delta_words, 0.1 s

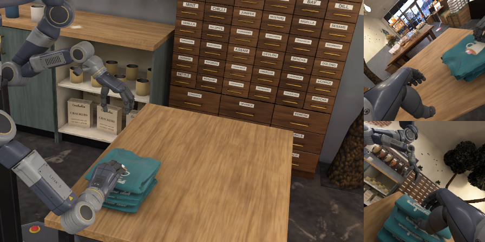R -156 755 1088, 20 60 78, 15 -80 58, 32, tips 15 25 124, 21 72 126, 4 72 126, -12 72 122, -28 74 109. L -178 665 1398, 13 99 -4, -96 13 25, 70, tips 15 -4 124, 21 -89 125, 4 -89 125, -13 -90 122, -28 -91 109. Base. Camera 1642, 4 44 90, 100 -9 0

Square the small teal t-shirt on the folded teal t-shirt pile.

R down 3 away 1 close 2t500499501i500495500m500495500r500497500l500498500 L right 0 close 1t500500500i500500500m500500500r500500500l500500500
